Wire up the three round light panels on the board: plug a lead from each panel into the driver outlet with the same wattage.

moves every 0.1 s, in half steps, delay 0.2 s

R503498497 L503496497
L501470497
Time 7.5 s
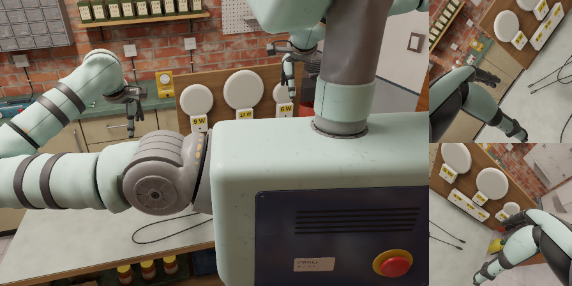C530 R544574438500600500501500600081t513490603i518589604m503590605e618517401 L444591428500600500498500400080t513510603i518411604m503411605e403574349

L501430497
L503406497
L505400496
L504426499
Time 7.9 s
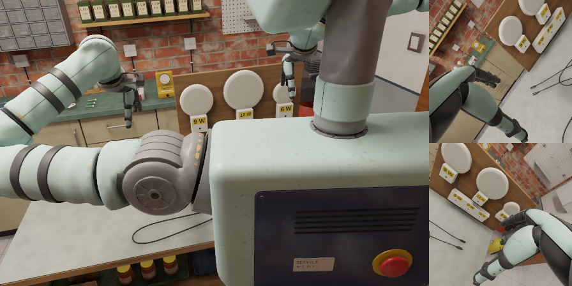C530 R544574438500600500501500600081t513490603i518589604m503590605e618517401 L444578428500600500498500400080t513510603i518411604m503411605e403564350

L504466499
L501492497
hold
hold
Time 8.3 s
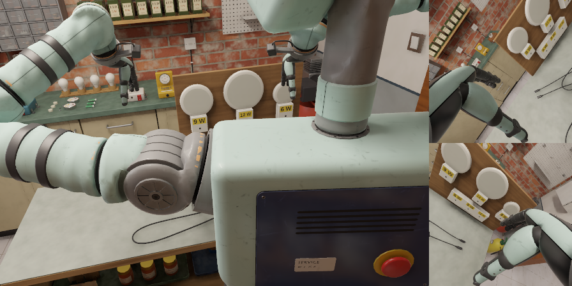C530 R545574438500600500501500600081t513490603i518589604m503590605e617517401 L444569428500600500498500400080t513510603i518411604m503411605e404556350

L503496497
hold
L507494495
L506494493
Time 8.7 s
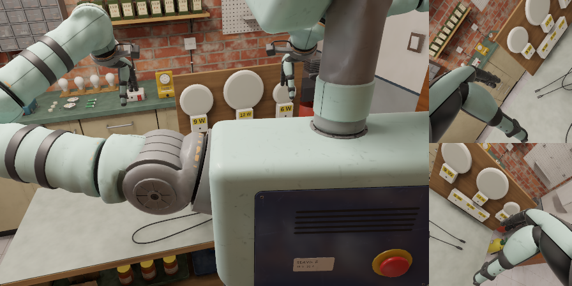C530 R544574438500600500501500600081t513490603i518589604m503590605e618517401 L444569428500600500498500400080t513510603i518411604m503411605e404556350

hold
L501496497
hold
hold
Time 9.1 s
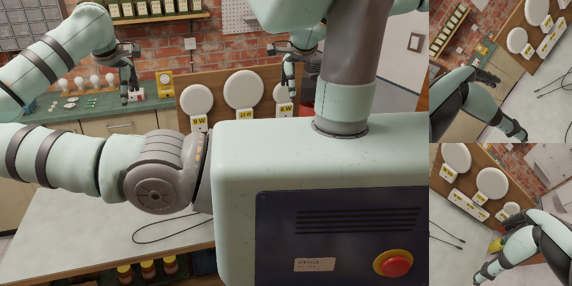C530 R545574438500600500501500600081t513490603i518589604m503590605e617517401 L444569428500600500498500400080t513510603i518411604m503411605e404556350

L503498497
R504506499e498506501 L504504499e501510502
R502516499e498516501 L504514499e500516500
R501524497e498526501 L502524499e500524500
R501532497e499534503 L502532499e500534500
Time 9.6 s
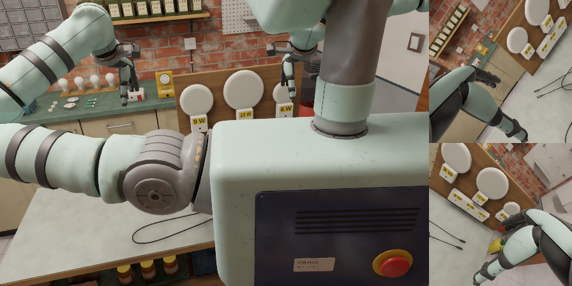C530 R545575438500600500501500600081t513490603i518589604m503590605e617518402 L444570428500600500498500400080t513510603i518411604m503411605e404557350

R502540499e500538504 L503540497e499544503
R504546499e498542507 L503546497e499550503
R504546499e499542509 L502544499e500550504
R504540499e499540509 L504540499e498546507
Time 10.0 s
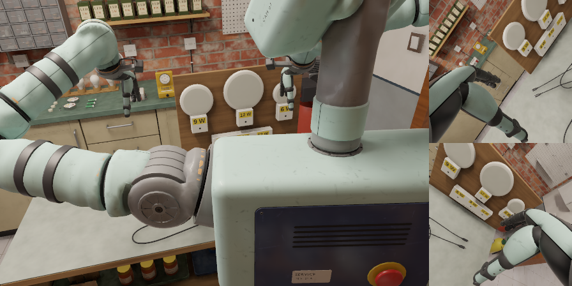C530 R544584438500600500501500600081t513490603i518589604m503590605e617527403 L444579428500600500498500400080t513510603i518411604m503411605e404567350

R501532497e500534506 L503532497e500540506
R501532497e498536507 L501532497498500501500e500542506
R503538497498500501500e501540508 L501538497e499546509
R504536499e501540508 L504536499e498546507
